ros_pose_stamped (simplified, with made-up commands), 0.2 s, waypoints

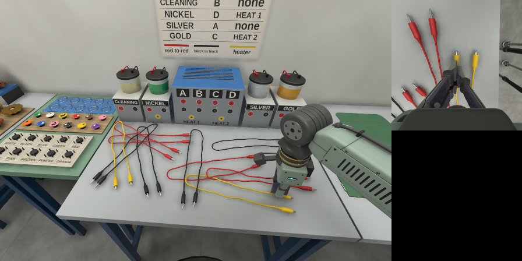R 527 -218 827, -2 -9 -100, -98 20 0, 0. Base. Camera 239 5 1301, 75 5 -66, 6 -100 0
pose: {position: {x: 0.5266, y: -0.2181, z: 0.8266}, orientation: {x: 0.633, y: -0.773, z: 0.030, w: 0.038}}
gripper: {position: 0.0000}
base: {forward: 0.0000, left: 0.0000, turn_left: 0.000}

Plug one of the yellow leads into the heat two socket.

pose: {position: {x: 0.5266, y: -0.2181, z: 0.8237}, orientation: {x: 0.633, y: -0.773, z: 0.029, w: 0.037}}
gripper: {position: 0.0160}
base: {forward: 0.0000, left: -0.0001, turn_left: 0.000}
